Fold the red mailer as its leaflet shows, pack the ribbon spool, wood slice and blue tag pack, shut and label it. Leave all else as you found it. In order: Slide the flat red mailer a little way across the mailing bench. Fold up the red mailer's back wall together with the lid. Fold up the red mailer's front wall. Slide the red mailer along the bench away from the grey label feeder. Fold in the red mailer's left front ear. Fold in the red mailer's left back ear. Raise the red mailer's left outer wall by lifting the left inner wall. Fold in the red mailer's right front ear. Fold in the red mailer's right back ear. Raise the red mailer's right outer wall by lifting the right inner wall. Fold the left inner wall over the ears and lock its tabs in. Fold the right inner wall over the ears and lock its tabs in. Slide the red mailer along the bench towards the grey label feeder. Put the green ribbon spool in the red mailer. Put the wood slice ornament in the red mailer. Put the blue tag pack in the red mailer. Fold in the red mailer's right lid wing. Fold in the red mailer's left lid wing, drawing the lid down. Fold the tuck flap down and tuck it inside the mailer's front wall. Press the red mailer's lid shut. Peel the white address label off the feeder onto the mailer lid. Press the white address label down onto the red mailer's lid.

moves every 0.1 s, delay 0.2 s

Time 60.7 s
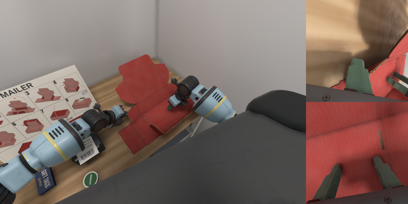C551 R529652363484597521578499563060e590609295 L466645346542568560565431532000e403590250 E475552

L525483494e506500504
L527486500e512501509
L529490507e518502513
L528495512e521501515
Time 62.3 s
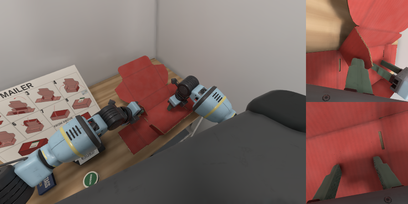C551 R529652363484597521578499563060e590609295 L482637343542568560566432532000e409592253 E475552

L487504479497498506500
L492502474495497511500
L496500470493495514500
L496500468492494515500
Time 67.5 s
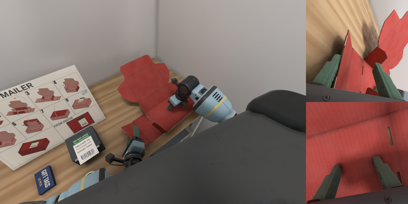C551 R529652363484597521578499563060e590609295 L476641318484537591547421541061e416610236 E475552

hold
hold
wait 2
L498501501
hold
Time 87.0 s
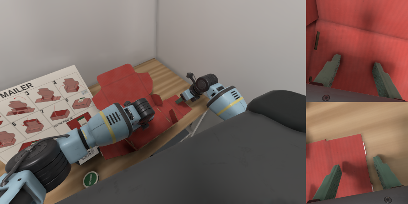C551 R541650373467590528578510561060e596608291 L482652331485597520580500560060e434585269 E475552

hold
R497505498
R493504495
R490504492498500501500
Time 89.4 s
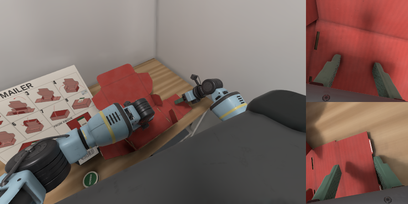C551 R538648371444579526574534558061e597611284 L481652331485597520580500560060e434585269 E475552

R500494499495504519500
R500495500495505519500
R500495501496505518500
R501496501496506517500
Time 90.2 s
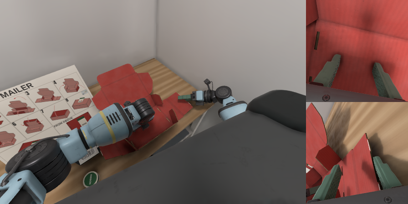C551 R539643370417546530555572543060e592616277 L482652331485597520580500560060e434585269 E475552

R486495490
R486498490
hold
hold
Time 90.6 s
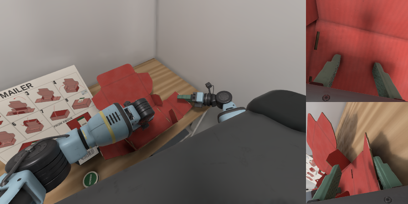C551 R536640368414537535549579538060e590619272 L481652331485597520580500560060e434585269 E475552

hold
R502503502500499499460
R503505502501499498460
R504506502501499498460
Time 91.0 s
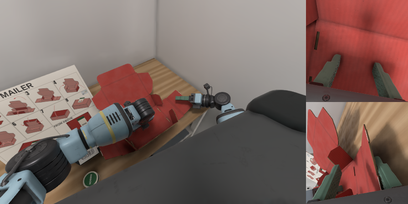C551 R534640366414537534549579538060e589619271 L482652331485597520580500560060e434585269 E475552

R503505502501499497467
R499495500502497491500
R494485496504495485500
R491481494505494483500
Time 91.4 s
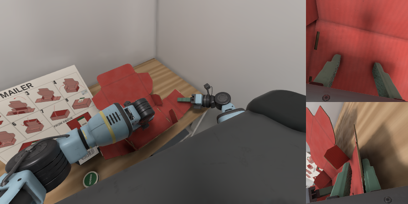C551 R536642367415540533552576540010e591618272 L482652331485597520580500560060e434585269 E475552

R489482493505494483500
R487483492505495482500e508494508
R485484490506496482500
R483486489507497483500
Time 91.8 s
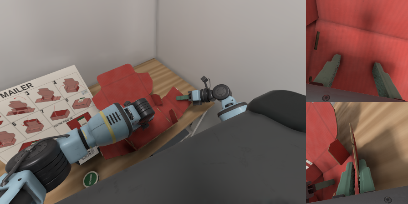C551 R532635364423556530563560549010e596615274 L482652331485597520580500560060e434585269 E475552

R482489488508498483500
R480491486508498483500
R479493486508499483500
R479496486508499483500
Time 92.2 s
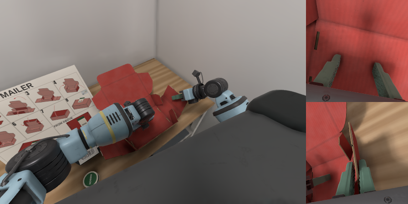C551 R526628359439571535574535557010e598614277 L482652331485597520580500560060e434585269 E475552

R479499485508499483500
R479502485508499483500
R480503487508500485500
R487503493505500490497
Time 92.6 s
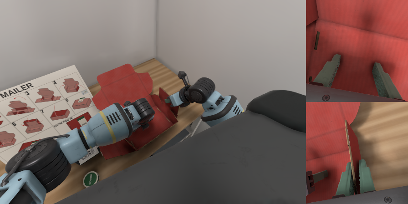C551 R517625352458579544579508561010e593614282 L482652331485597520580500560060e434585269 E475552

R496502499501500497510
R507500507497499505509
R516499514494499510527
R523497519493500514500
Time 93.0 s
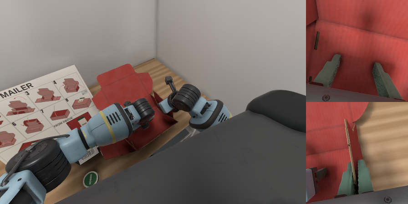C551 R512626348471581551579490561014e587616284 L482652331485597520580500560060e434585269 E475552

R525494521492500516540e519494494
R523484520493500514540
R519476518494500511540
R511480513495497504540
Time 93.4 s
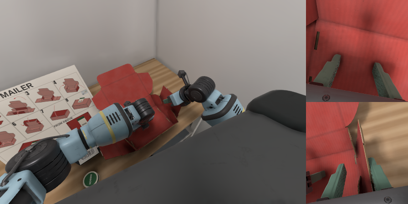C551 R520624355456579543578511561049e595613282 L482652331486597520580500560060e434585269 E475552

R504489508496493498533
R500496504497495497500
R500500502
hold
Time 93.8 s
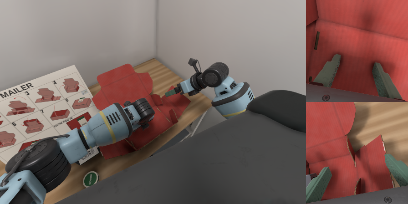C551 R525615360448579533574522564110e598608290 L482652331486597520580500560060e434585269 E475552

hold
R499500502498494496500
R499499502497488491500
R499498502496486489500
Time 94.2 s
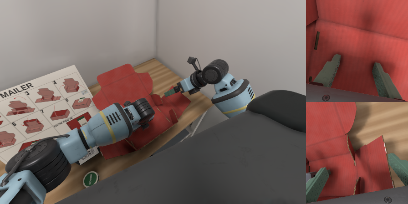C551 R526615360448579533574522564110e598608290 L482652331485597520580500560060e434585269 E475552

R499499501495486489500
R499499501495486489500
R499499501495486490500
R498499502495486490500e492482524
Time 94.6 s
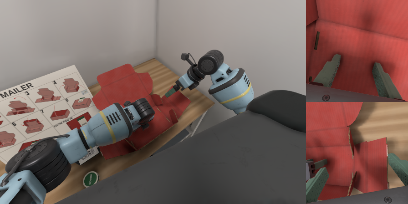C551 R525614360456588519563515576110e597602300 L482652331485597520580500560060e434585269 E475552

R498499502495486489500e495478524
R498499502496486489500e495477524
R498499502496486489500e493478522
R498501502495486489500e491479520
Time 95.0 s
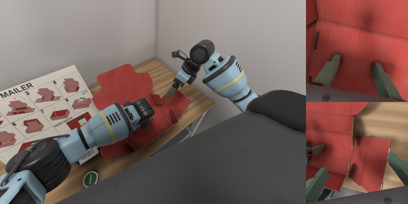C551 R524614360470595503546512588110e593591313 L482652331485597520580500560060e434585269 E475552

R498500502495486490500e489479519
R497501502496486490500e488481517
R496501502496486491500e487482515
R493503503497484494500e489484512
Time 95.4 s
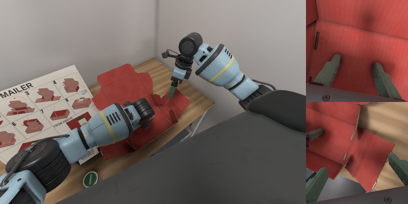C551 R524613360486599492528512595110e588582321 L482652331485597520580500560060e434585269 E475552

R492505504499483498500e492486510
R491507503500482499500e493488508
R492508503500482499500e493490507
R491508503499482500500e491494505
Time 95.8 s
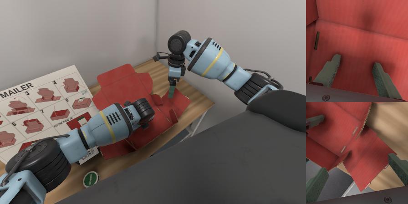C551 R521614361496599487508513599110e585577325 L482652331485597520580500560060e434585269 E475552

R492509502499482500500
R492509502500482499500
R492510502500482499500
R492509503499483499500
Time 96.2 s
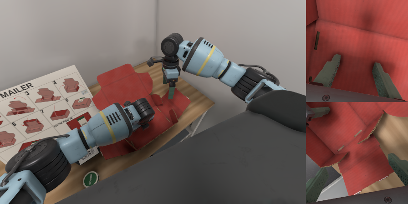C551 R517618361501599486478514597110e579575327 L482652331485597520580500560060e434585269 E475552

R492509503499483499500
R493509503500482499500
R493511502500483499500
R492517502499488500500
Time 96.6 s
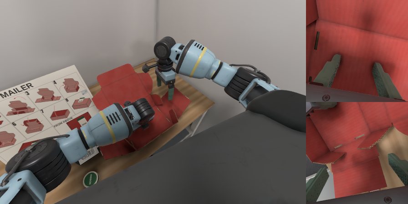C551 R514621362506599486457516589110e575575328 L482652331485597520580500560060e434585269 E475552

R491521502499492500500
R495515502500496500500
hold
R500501501
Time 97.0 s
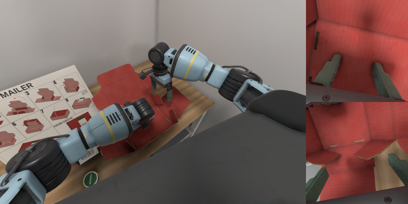C551 R511627362510599486440517579110e570576328 L482652331485597520580500560060e434585269 E475552

hold
hold
hold
R500508500
R500514498499500499500
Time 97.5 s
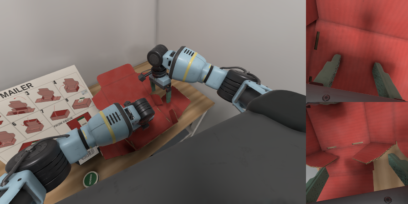C551 R510628362510599487439516578110e570577328 L482652331485597520580500560060e434585269 E475552

R505511492
R510504488
R514502484
R515503483
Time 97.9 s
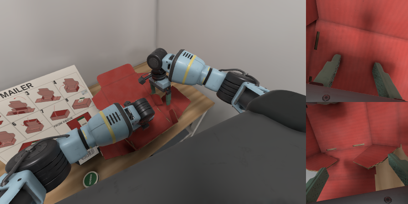C551 R511632360511598486440517578110e571578327 L482652331486597520580500560060e434585269 E475552

R513505483498500499500
R510507486499500499500
R506510490503500503500
R503511494508500507500
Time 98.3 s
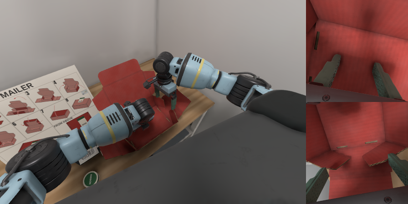C551 R517632353510599487440516578110e581580325 L481652331485597520580500560060e434585269 E475552

R500510498507500506500
R497507500503500503497
R497506501501500501484
hold
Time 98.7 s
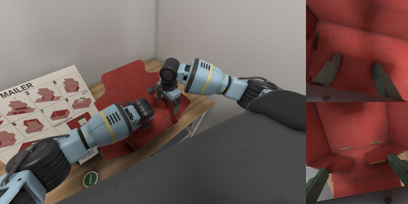C551 R518634351503600497439504579110e587581322 L481652331485597520580500560060e434585269 E475552

hold
hold
R500505500
hold
hold
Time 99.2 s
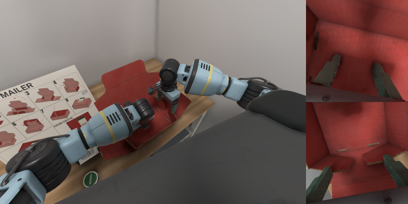C551 R517634351502600498439503579094e587581322 L482652331485597520580500560060e434585269 E475552

L499491494
L499470489498499499500
L498457490498500498500
L496460488499500499460e482485503
Re501498500 L490468485503500501460e477488499
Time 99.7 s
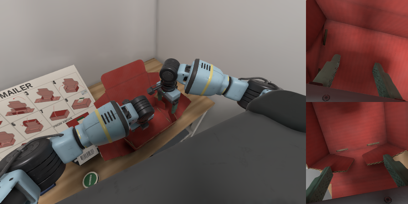C551 R517634350502600498439503579094e587581321 L481643327486597518580500561061e431583269 E475552

L483473482507501502460e470492494
L475475478511502504460e462494488
L470475474514502504472e459494484
L467475470514501504500e458493481
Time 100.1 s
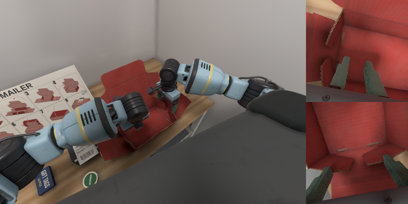C551 R517634350502600498439503579094e587580322 L475628319484595528581496559014e416578267 E475552

L467480467513500504500e461494478
L466485465511498503500e464497475
L466490464508496502500e467499473
L469498466506496501500e471502473
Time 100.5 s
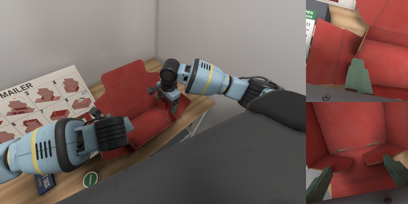C551 R517634351502600498439502579094e587580322 L460619305479586547581489557000e399576257 E475552

L473504469506497502500e476504473
L478511473509497503500e483508474
L483516478512497504500
L488522482514497504500
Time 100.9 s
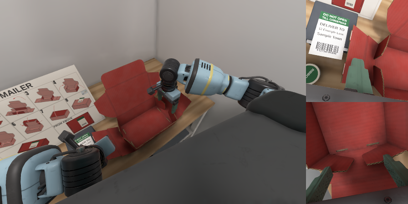C551 R517634350502600498439503579094e588580322 L450618292475581553579485559000e390576248 E475552

L492527486514497502500
L497532492514497498500e499519481
L502534498513498494500e500517482
L506529503511499492500e502515486
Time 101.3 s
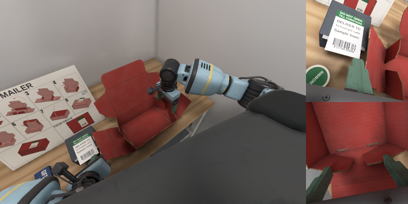C551 R517634351502600498439503579094e587581322 L445631285469566569576474559000e386585236 E475552

L507521506509500491500
L507513509510500489500
L507508511510500487500
L507504512510500485500e497502491
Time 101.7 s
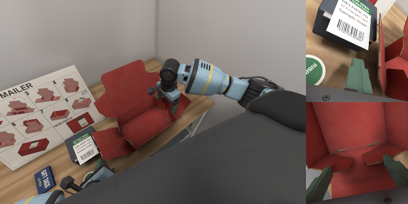C551 R517634351502600498439503579094e587580322 L447640287477557579571455554000e387590230 E475552

L507502512511500485500e497501492
L505497510510500487500
L503493508507500490500
L503490508506500491500e497503489
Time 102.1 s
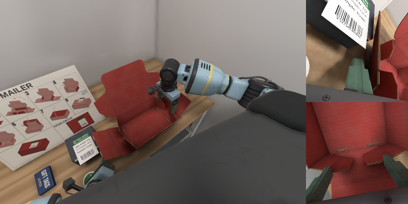C551 R517634351502600498439503579094e587581322 L450642291486549586561436546000e386591227 E475552

L504490508506500491520e498506486
R498507499500500501500 L507490508505500494500
R496508499501500502486 L510491510502500498540
R496510498 L513492513
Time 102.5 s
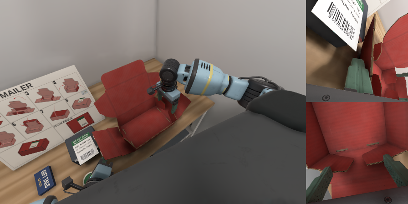C551 R517634351502600498439502579094e587580322 L451637295492542590551424540006e385593223 E475552

R497512497501500501477 L513493515500500501528
R497511497 L515494517e512503519
R497511497500500500495 L517494519e514502521
L519496519e516504520
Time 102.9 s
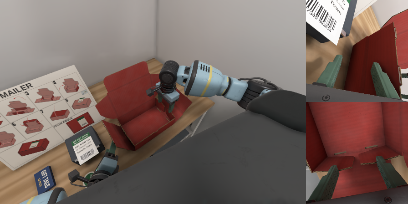C551 R516635350500600501439499579070e587581321 L457634300492541591551424539056e389595227 E475552

L520498517e517505518
L519501515e516506516
L516503513
L514504512
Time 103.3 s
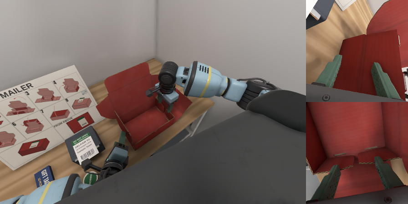C551 R515636350500600501439499579063e587582322 L465633308492541591551424539056e396596236 E475552

L514505511
L512505509
L509502507
L505501504e504498506
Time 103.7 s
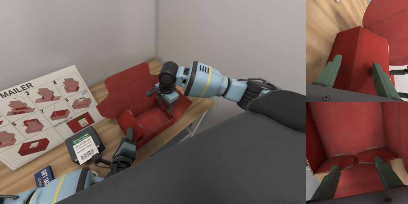C551 R515636350500600501439499579063e587582322 L471634312492541591551423539056e402599240 E475552

L503501503
hold
hold
L502502505495503503500
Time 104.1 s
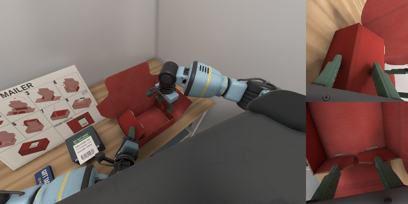C551 R515636350500600501439499579063e587582322 L472634314491541591551424540057e404599242 E475552

L502502508490505507500
L500503510488505509500
L499503510488505509500e501485517
L499503509488504509500e502484518
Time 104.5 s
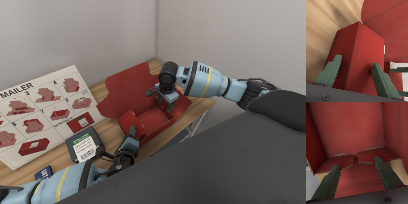C551 R515636350500600501439499579064e587582322 L472634315492549587558432545057e404597244 E475552

L498503509488504509500
L498504508487504509500
L497505508487503509500
L496506507487503509500
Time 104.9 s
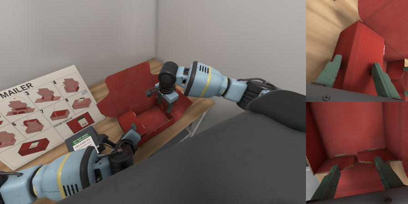C551 R515636350500600501439499579064e587582322 L472635318489563577568449552056e405591251 E475552

L496507506487502508500
L495508506487502508500e509489515
L495511506486502509496e511489515
L494512506486501509500
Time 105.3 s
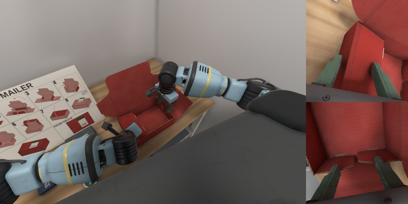C551 R515636350500600501439499579064e587582321 L470637320484575564575468557056e408587257 E475552

L494513505486501509496
L494515504487500509500
L493516503488500508493
L494516501492500505500
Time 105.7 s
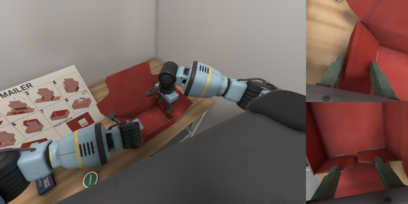C551 R515636350500600501439499579063e587582321 L468642322475584548579490560048e413583263 E475552

L495515500497500502493
L496510498
L496504498500500500490
L496501498
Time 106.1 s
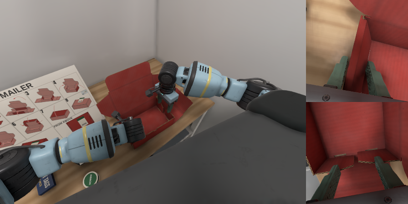C551 R515636350500600501439499579063e587582321 L466648322470586540580500560035e417584264 E475552

L494501497499499500490
L494501497499499501490e497496501
L495502498e498496502
Le500499501
